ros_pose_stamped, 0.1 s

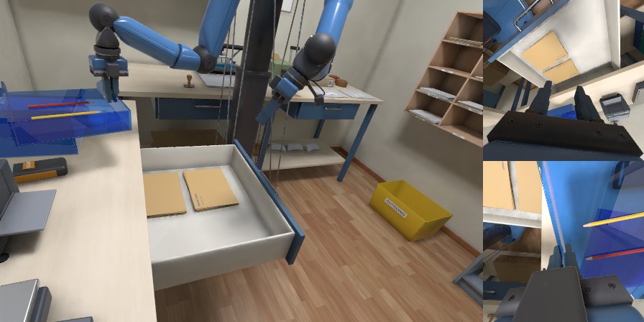R 160 -614 315, 0 -2 -100, 31 -95 2, 10. L 433 -208 368, -16 -42 -89, 76 -63 16, 45. Camera 1024 -554 629, -76 39 -52, 36 92 16
right_pose: {position: {x: 0.1598, y: -0.6139, z: 0.3149}, orientation: {x: 0.987, y: 0.157, z: -0.001, w: 0.011}}
right_gripper: {position: 0.0098}
left_pose: {position: {x: 0.4334, y: -0.2082, z: 0.3683}, orientation: {x: 0.887, y: 0.399, z: -0.164, w: 0.165}}
left_gripper: {position: 0.0454}

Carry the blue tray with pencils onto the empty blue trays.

right_pose: {position: {x: 0.1482, y: -0.6450, z: 0.3156}, orientation: {x: 0.993, y: 0.114, z: 0.006, w: 0.014}}
right_gripper: {position: 0.0000}
left_pose: {position: {x: 0.4669, y: -0.1706, z: 0.3674}, orientation: {x: 0.891, y: 0.414, z: -0.101, w: 0.158}}
